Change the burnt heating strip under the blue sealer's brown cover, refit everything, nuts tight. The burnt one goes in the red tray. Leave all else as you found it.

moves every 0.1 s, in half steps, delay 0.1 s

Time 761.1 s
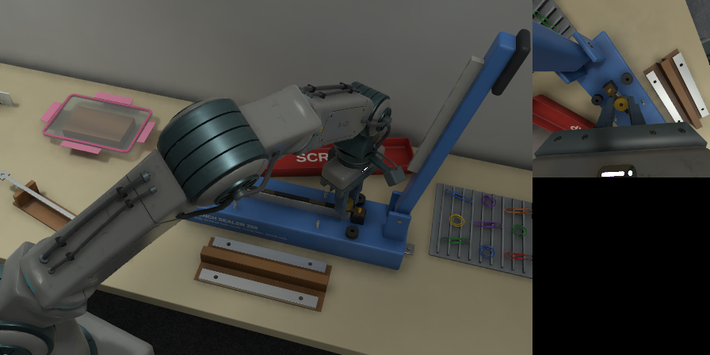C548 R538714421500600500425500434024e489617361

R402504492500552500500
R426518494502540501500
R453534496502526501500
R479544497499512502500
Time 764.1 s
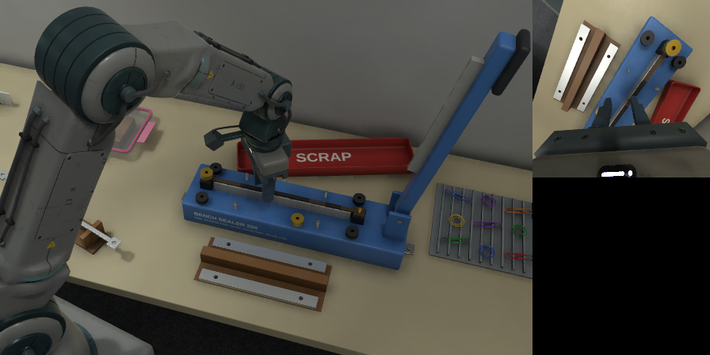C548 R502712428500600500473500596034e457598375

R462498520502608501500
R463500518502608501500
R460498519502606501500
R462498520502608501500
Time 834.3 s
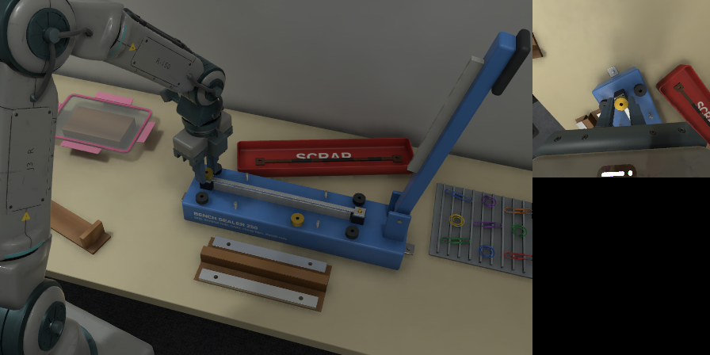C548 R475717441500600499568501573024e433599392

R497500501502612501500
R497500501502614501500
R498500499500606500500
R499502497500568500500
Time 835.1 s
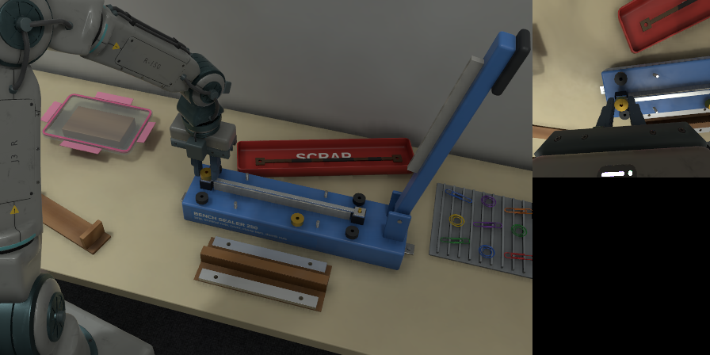C548 R476717442500600500596500470024e425601397

R496502498499554502500
R496502498499542502500
hold
hold
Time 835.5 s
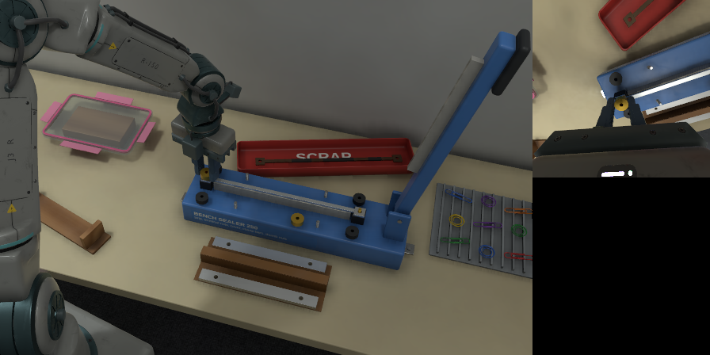C548 R476717442500600500585500447024e423602398

R496502498500500500510
R496502498500500500507
R498498499
R503486497499494502500
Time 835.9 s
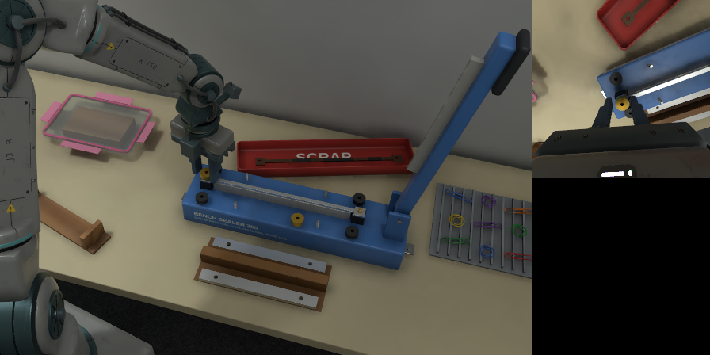C548 R475717442500600501584500446030e422602398

R506474496499484502500
R518472491500454500500
R530480483498422499500
R541492479498400499500
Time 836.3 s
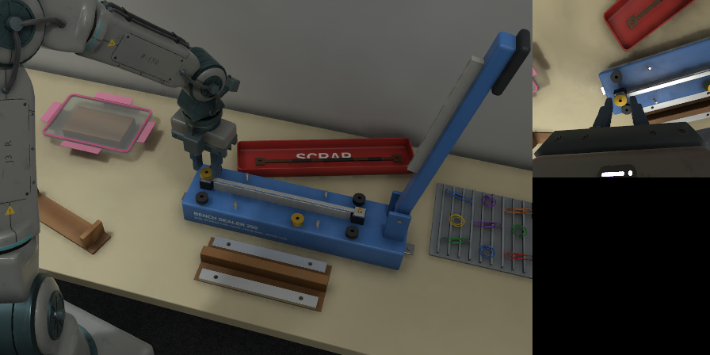C548 R477713441500600500592500460030e424600395

R543498478500392500500
R543500478500388500500
R543500478500386500500
R541500477500386500500
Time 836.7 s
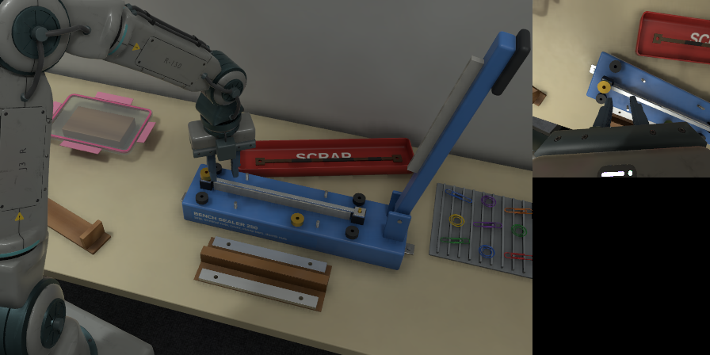C548 R485712436500600500594500535030e433598391

R541500477500386500500
R543500478499386497500
R543500478499386497500
R541500477498388499500
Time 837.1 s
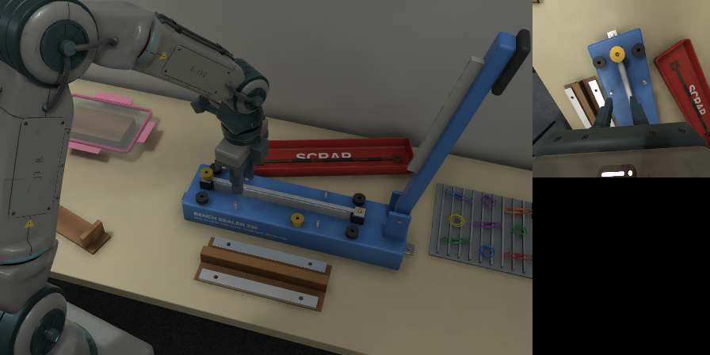C548 R494712432500600500537500593030e442598387

R542500475497388501500
R543502478500386500500
R543500478500386500500
R544500476498386499500
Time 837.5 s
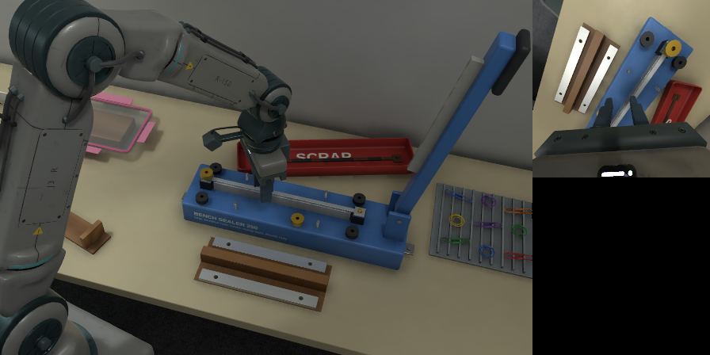C548 R502712427500600500466500594030e450598382

R541500477498386499500
R542500480498386499500
R541500479498390499500
R533502482500410500500
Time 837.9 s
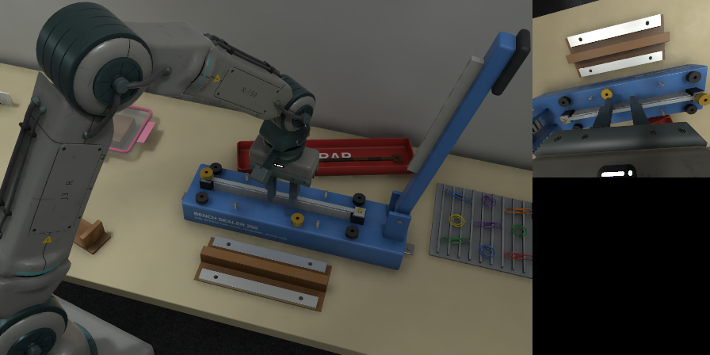C548 R513712422500600500404500528030e458600377

R524502487500436500500
R512500492500466500500
R503498497500488500500
hold
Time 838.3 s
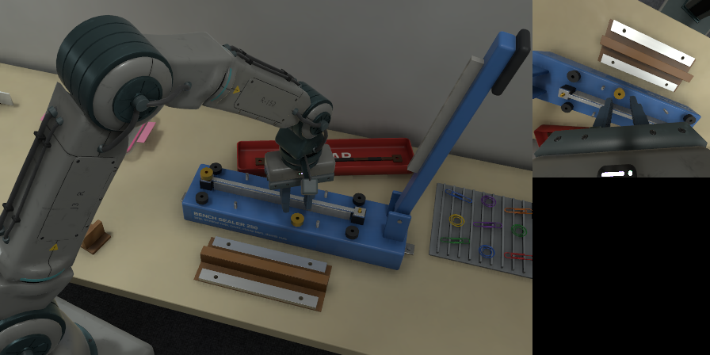C548 R518713419500600500402500479030e463601374

hold
R502510501500500500504
R504520502
R503532503
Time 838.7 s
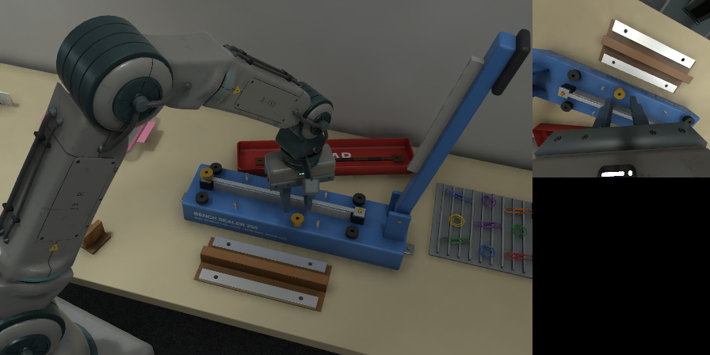C548 R518713419500600500403500477030e463601374

R503538503
R504538502
R502530501
R500520500
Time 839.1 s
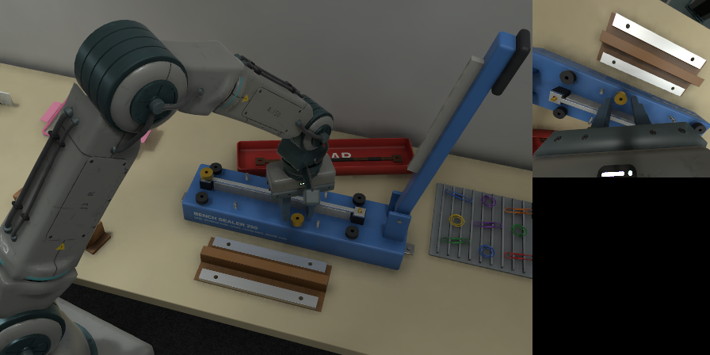C548 R519720420500600500403500478034e467604376

R500512500
R500508500
hold
hold
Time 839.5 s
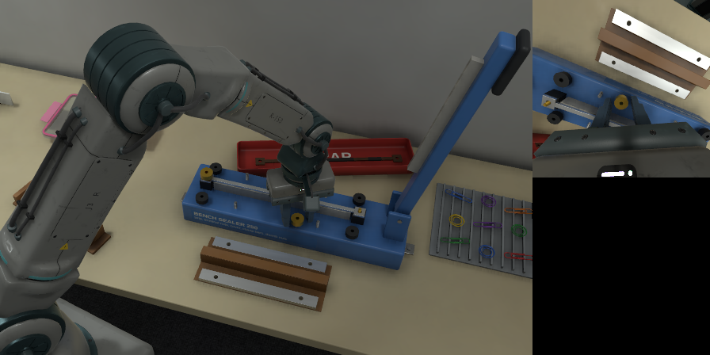C548 R519724420500600500403500478034e468605377

hold
R500498500500500500466
hold
hold
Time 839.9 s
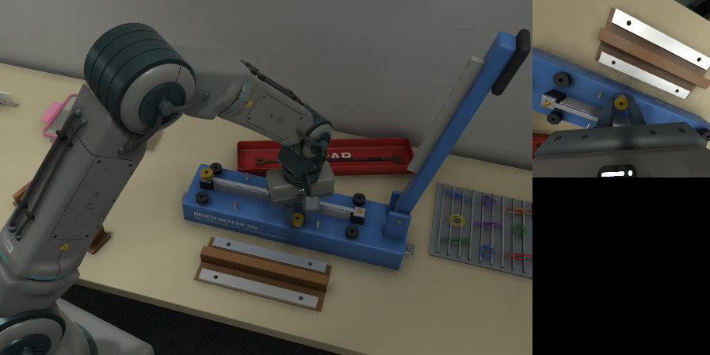C548 R519724420500600500403500478024e468605377

hold
R500494500
R500480500
R506466501500496500500
R517454501498488499500
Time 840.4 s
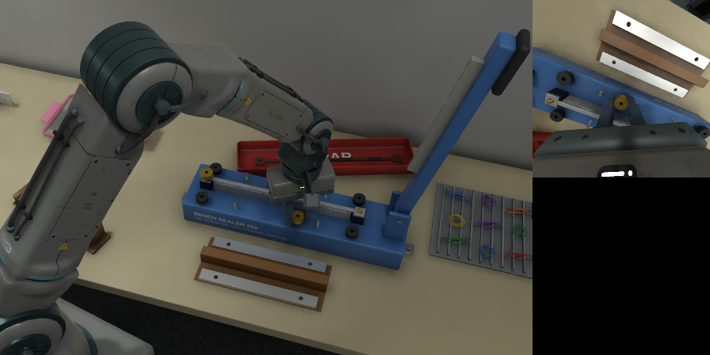C548 R519721420500600500403500477023e467605377

R540454503498472499500
R566464506500452500500
R582476509499440502500
R588480510500434500500
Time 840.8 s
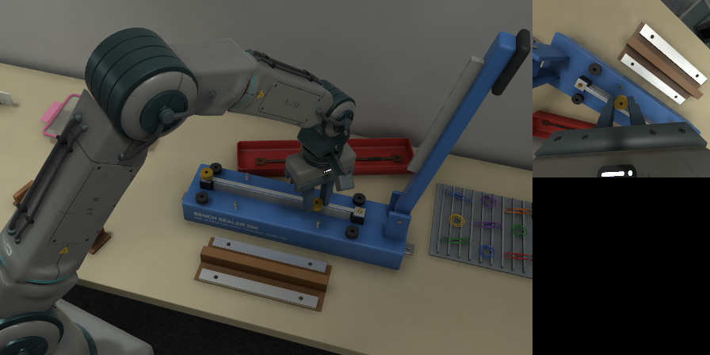C548 R529712421500600500412500453023e469605374

R577484509500442500500
R557488504500458500500
R533494504500474500500
R514496504
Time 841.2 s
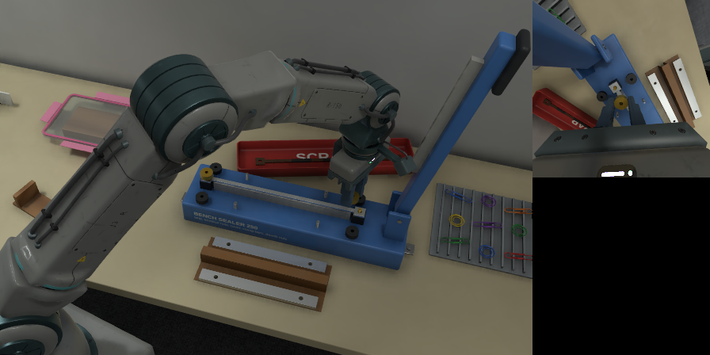C548 R544709422499600500435500424023e480613373

hold
R500498500501500498500
hold
hold
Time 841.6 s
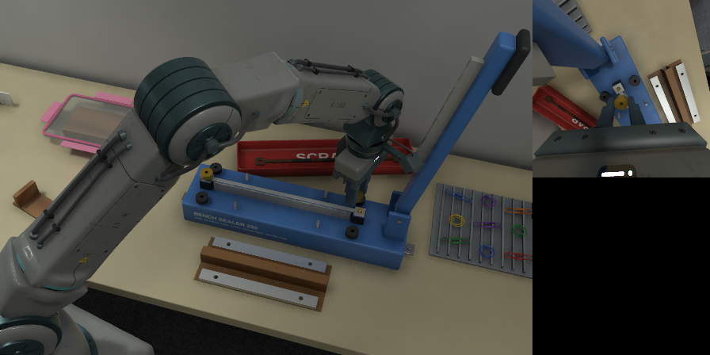C548 R545709423500600500437500422023e481613373

R508508497
R515516496
R517522497
R510522498
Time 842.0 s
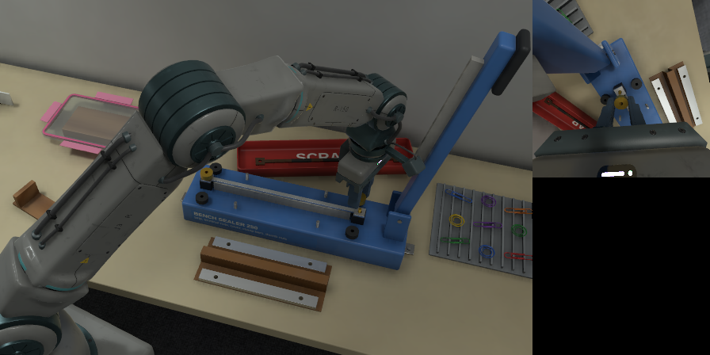C548 R547711422500600500437500422023e482615374

R505520498
R503518499
R500516500
R497512501
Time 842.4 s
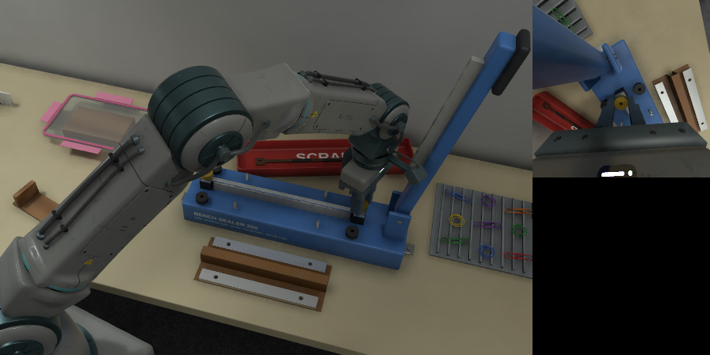C548 R548715422500600500437500422023e484617374

R500508500
hold
hold
R500500500500544500500
R500500500500588500500
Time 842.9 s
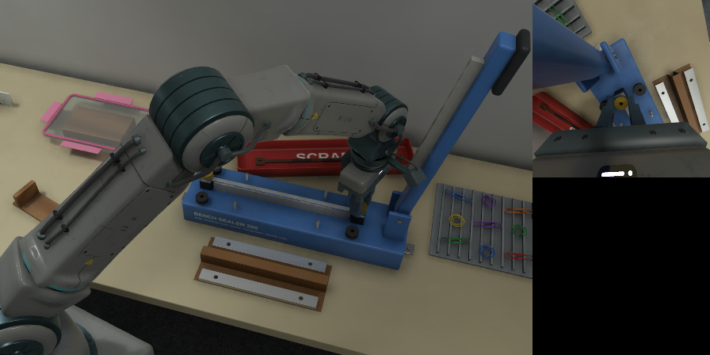C548 R548717422500600500437500422023e485617374

R500500500500606500500
R500500500501606498500
R498500499501606498500
R498500499501606498500
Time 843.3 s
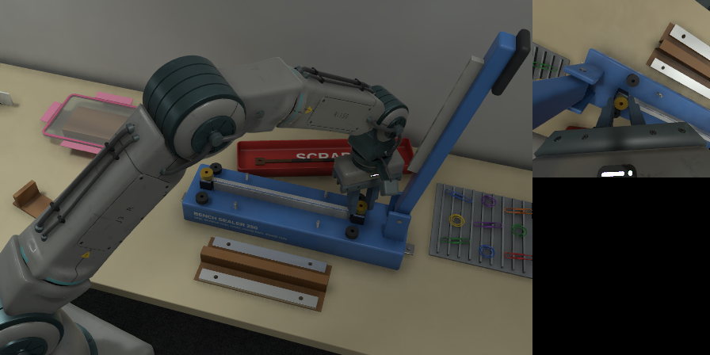C548 R548717422500600500402500481023e481617380

R498500499502606501500
R498500499502606501500
R498500499500606500500
R496500500500606500500
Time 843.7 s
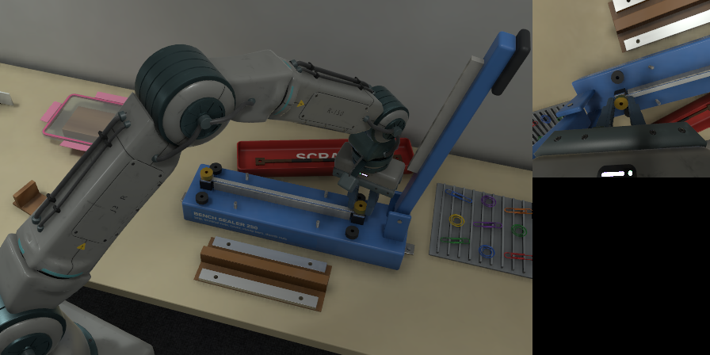C548 R548717422500600500417500555023e478617385

R496500500500606500500
R496500500500606500500
R496500500502606501500
R496500500502606501500
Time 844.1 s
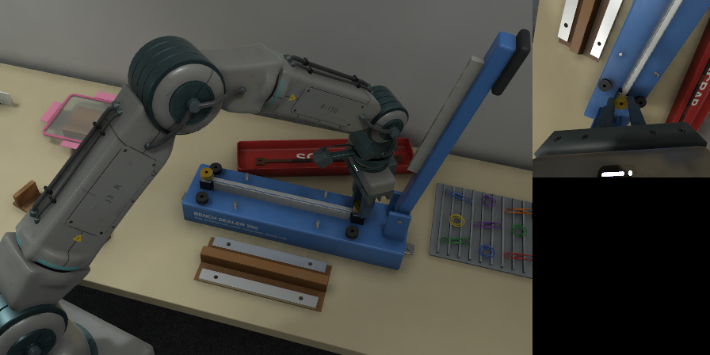C548 R548717422500600500480500598023e475618391

R496500500502606501500
R495500502502606501500
R495500502502608501500
R495500502502608501500
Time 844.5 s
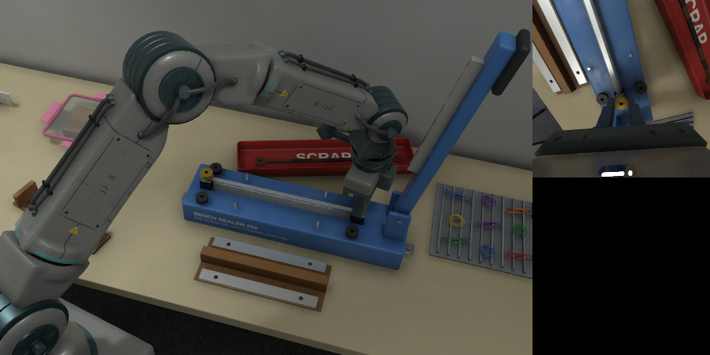C548 R548717422500600500555500584023e472619396

R497500503502606501500
R497500503502606501500
R497500503503606499500
R497500503503606499500
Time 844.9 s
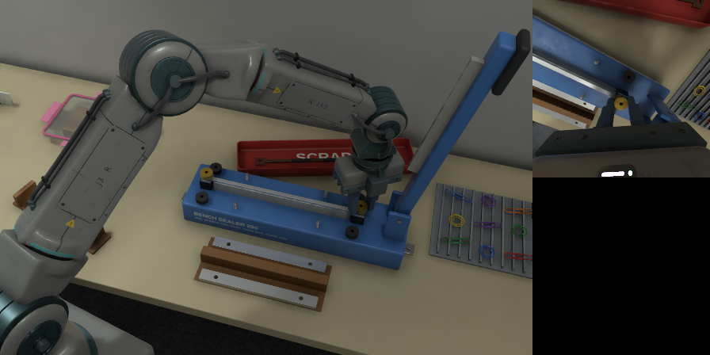C548 R548717422500600500598500520023e469622402

R497500503500606500500
R497500503500606500500
R497500503500606500500
R497500503503598499500
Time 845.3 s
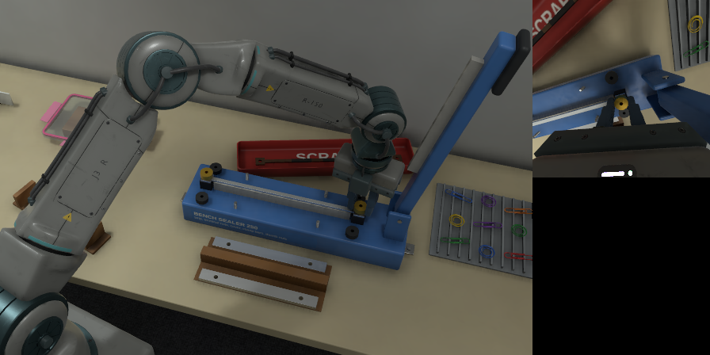C548 R548717422500600500584500445023e467625407

R497500503503562499500
R497500503500524500500
hold
hold
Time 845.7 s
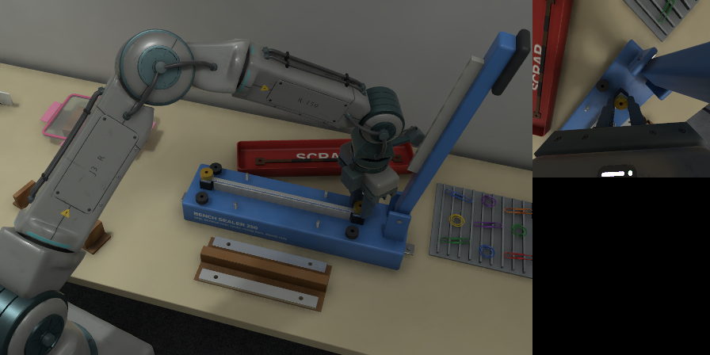C548 R548717422500600500549500413023e465628410

R497500503500498500511
hold
hold
hold
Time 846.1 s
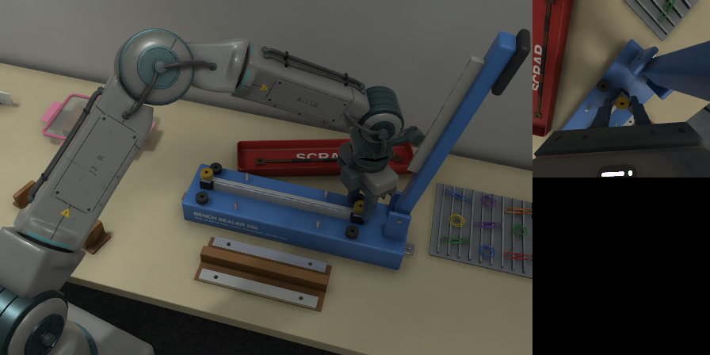C548 R547717422500600500549500413034e465628411

R501500498499496502500
R501500498500484500500
R502500496500464500500
R501500498500432500500
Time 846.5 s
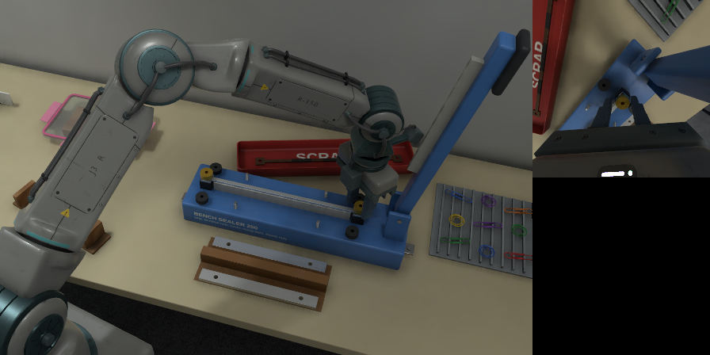C548 R547717422500600500554500416034e465627410

R500500500500404500500
R500500500500390500500
R501498498498388499500
R500498500498388499500
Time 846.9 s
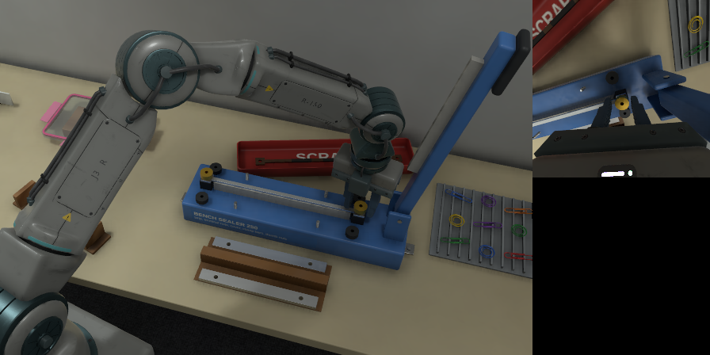C548 R547717422500600500593500463034e467624405

R499500502499388502500
R500500500499388502500
R500500500500388500500
R498500499498388499500
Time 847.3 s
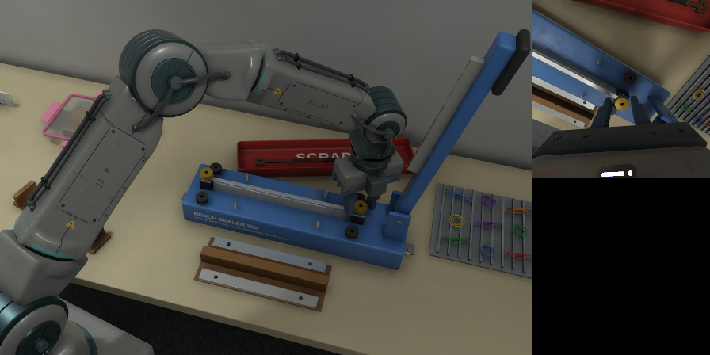C548 R548717422500600500590500543034e470621399

R498500499498388499500e510490478
R500498500500390500500
R500500500499390502500
R501500498497388501500
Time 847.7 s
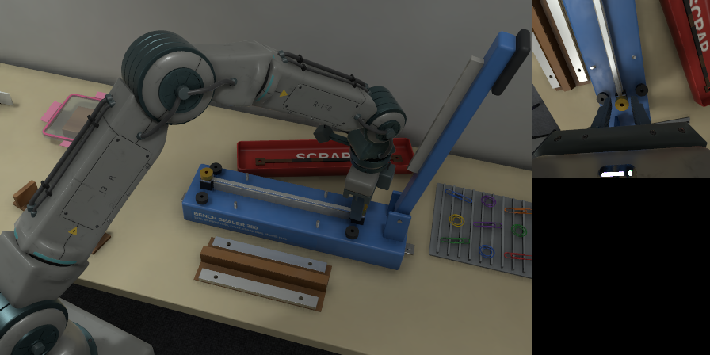C548 R547717422500600500530500595034e473618394

R500500500498388499500
R499498502500388500500
R500500500499388502500
R502500501499388502500
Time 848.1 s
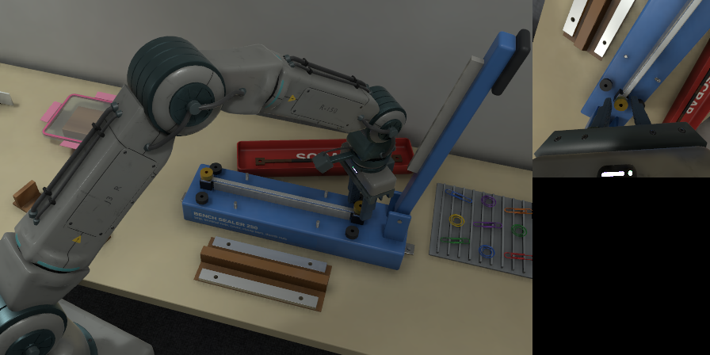C548 R547717422500600500450500587034e476617388

R500500500500388500500
R498500499498388499500
R498500499498388499500
R500500500500388500500
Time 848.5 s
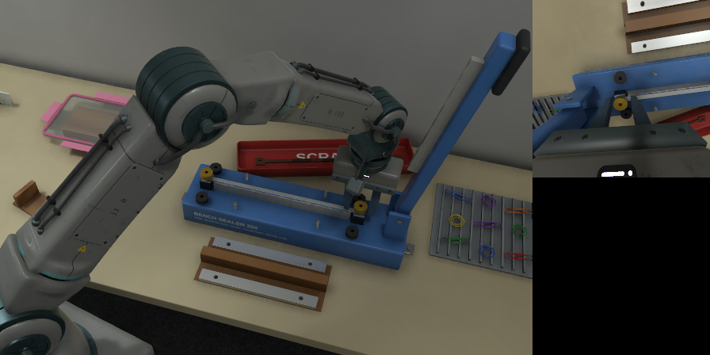C548 R547717422500600500403500522034e480616382

R500500500499388502500
R500500500497390501500
R501500503498396499500
R500500500500434500500
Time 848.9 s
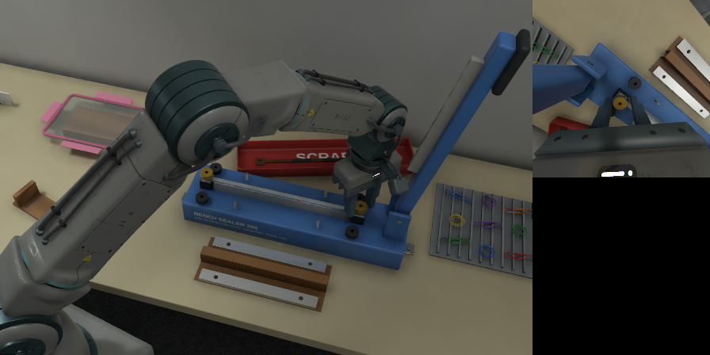C548 R547717422500600500417500444034e483617376

R500500500500476500500
R500500500
R499500502500500500500
hold
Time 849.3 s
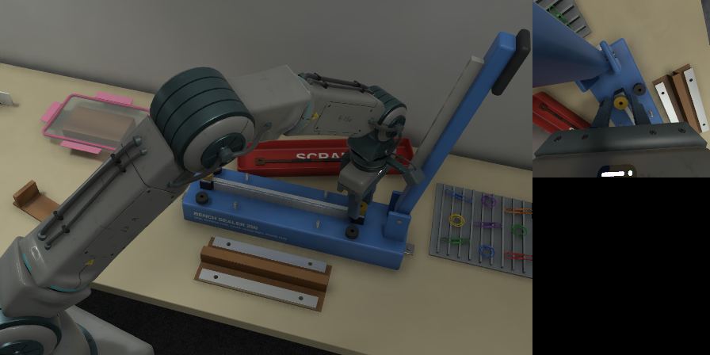C548 R547717422500600500437500422034e485617374

R500500500500500500466
hold
hold
hold
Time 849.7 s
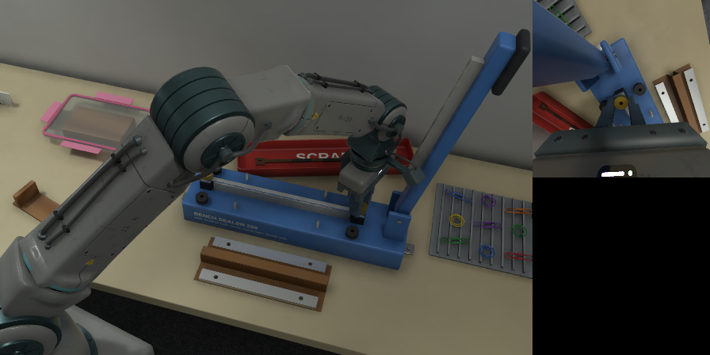C548 R547717422500600500437500422023e485617374

R498500499500508500500
R498500499502544501500
R499500497502582501500
R499500497500602500500
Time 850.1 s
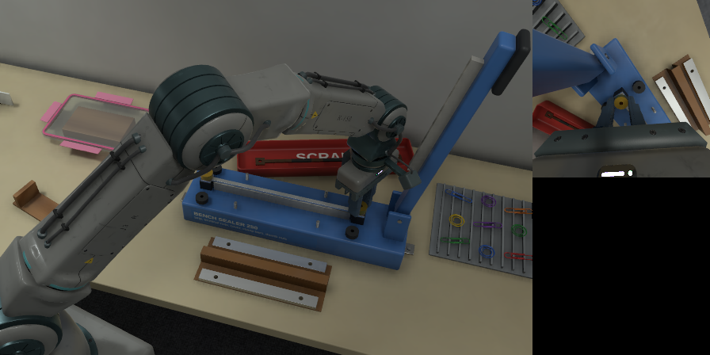C548 R547717422500600500423500437023e484617375

R499500497501608498500
R497500497501610498500
R497500497500608500500
R497500497500608500500
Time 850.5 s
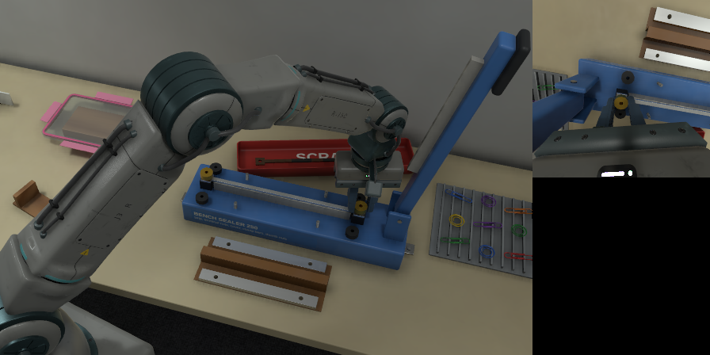C548 R548717422500600501400500509023e481617380

R495500496500608500500
R495500497500608500500
R495500497499608502500
R495500497501608503500
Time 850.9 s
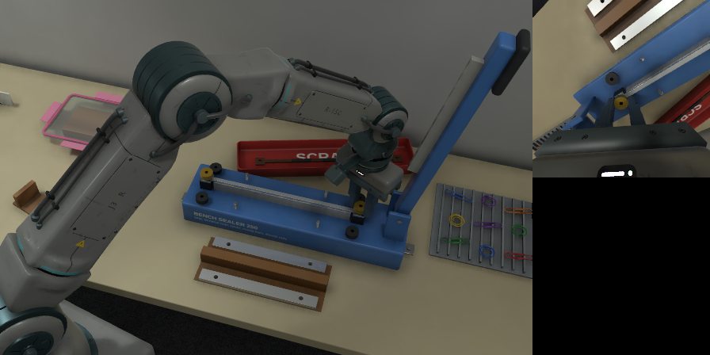C548 R548717422501600500436500577023e478617386

R495500497502608501500
R495500497500608500500
R495500497501608503500
R494500499501608503500
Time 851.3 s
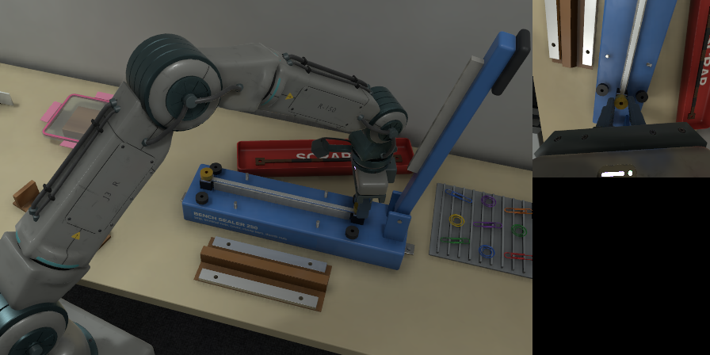C548 R548717422501600500508500600023e474618391

R494500499502608501500
R494500499502608501500
R496500500502608501500
R496500500502608501500
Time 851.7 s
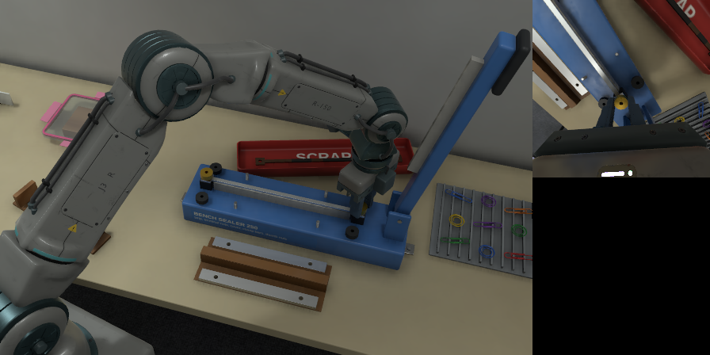C548 R548717422500600500576500565023e472620397

R496500500502608501500
R496500500502608501500
R497500501500608500500
R497500501500608500500
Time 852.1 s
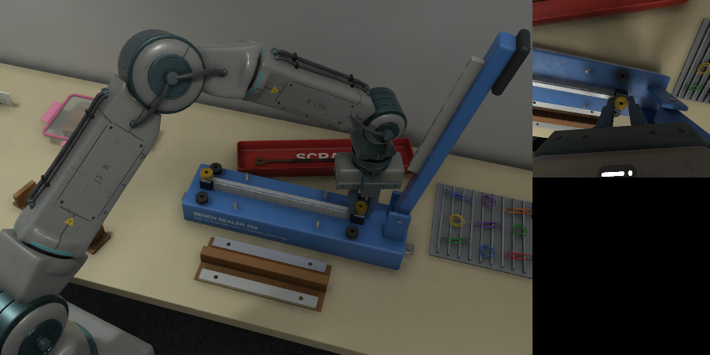C548 R548717422500600500600500492023e469622402

R497500501500608500500
R497498501502608501500e485522533
R497498501502600501500
R499498502500562500500
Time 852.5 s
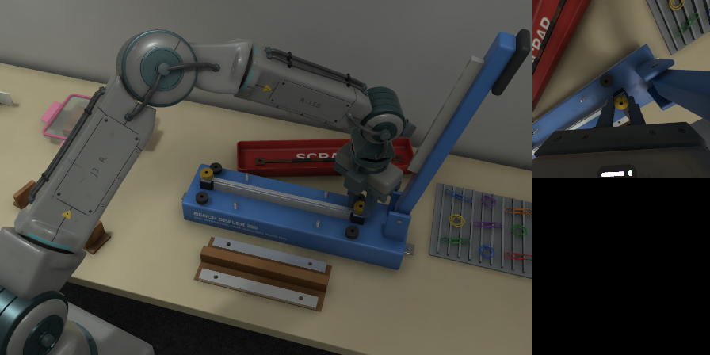C548 R548717422500600500565500424023e466626409

R500498500500524500500
hold
hold
hold
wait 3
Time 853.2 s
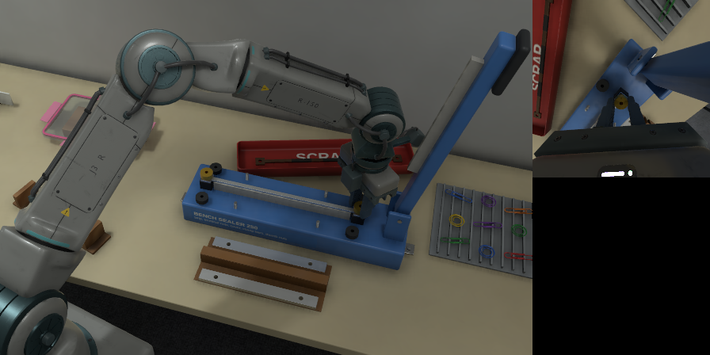C548 R548717422500600500549500413023e465628411

hold
R500496500500500500511
hold
hold
hold
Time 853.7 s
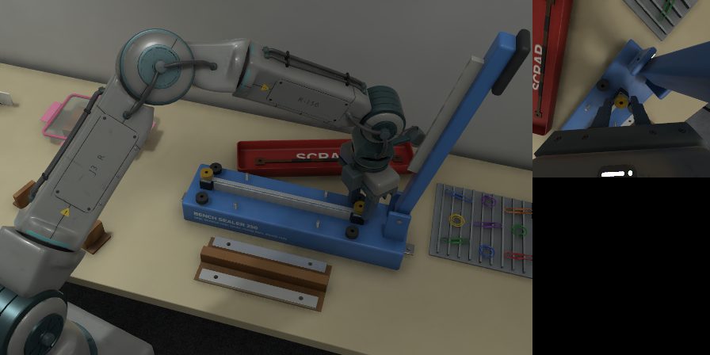C548 R548717422500600500549500413034e465628411

R498502499500476500500
R498502499500434500500
R501500498498404499500
R503498499498396499500
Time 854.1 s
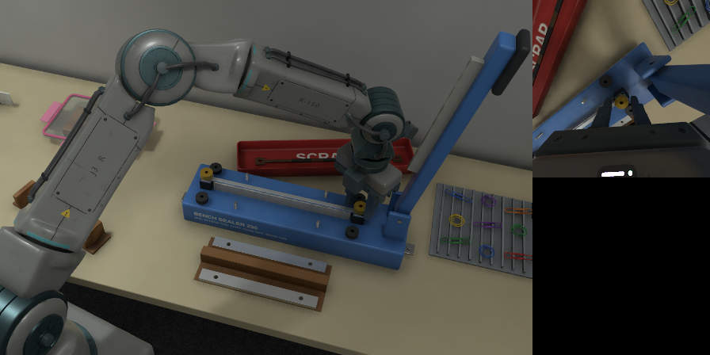C548 R547717422500600500574500432034e466627409

R500498500500394500500
R500498500500394500500
R500500500500394500500
R500500500500394500500
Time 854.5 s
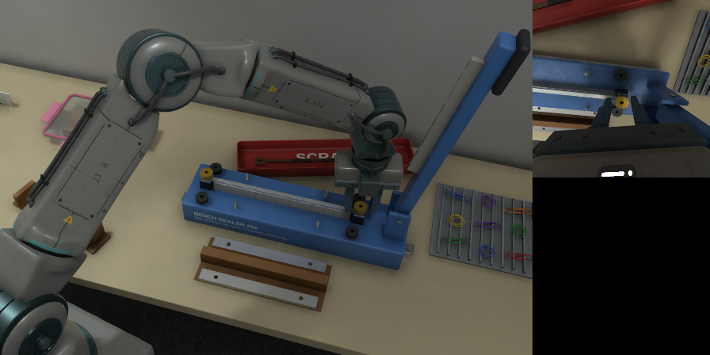C548 R548717421500600500600500494034e468623404

R500500500500394500500
R500498500498394499500
R500500500498394499500
R500500500497394501500
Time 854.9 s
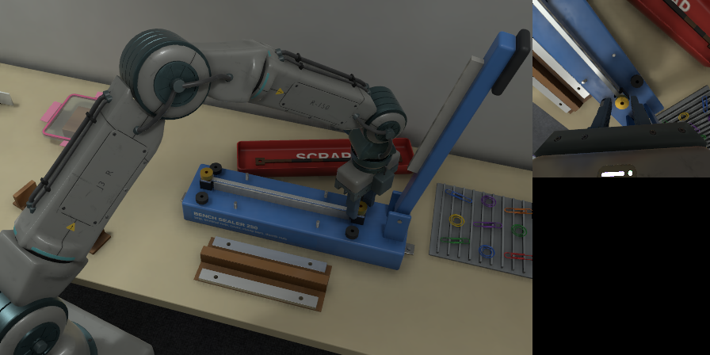C548 R548717422500600500569500573034e471620398

R500500500499394502500
R500500500500392500500
R500500500500392500500
R498498499498394499500
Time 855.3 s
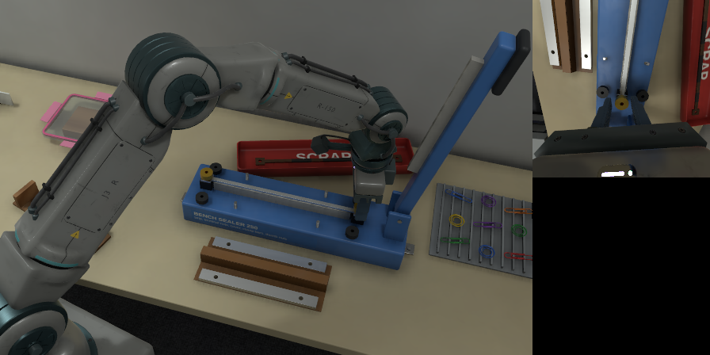C548 R548717422500600500497500600034e474618392

R500500500498394499500
R500500500497394501500
R500500500499394502500
R500500500499394502500
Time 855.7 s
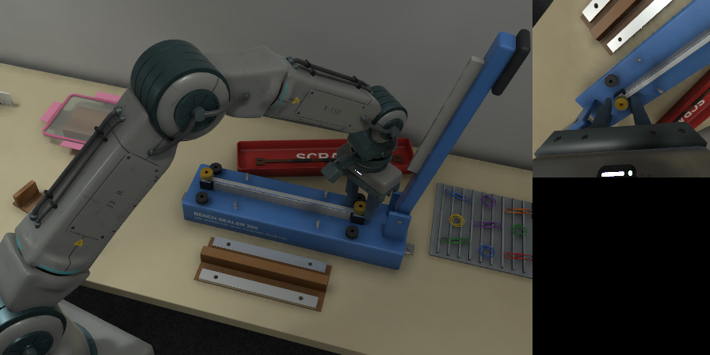C548 R547717422500600500427500569034e477617386

R500500500500394500500
R500500500498394499500
R500500500498394499500
R500500500499394502500
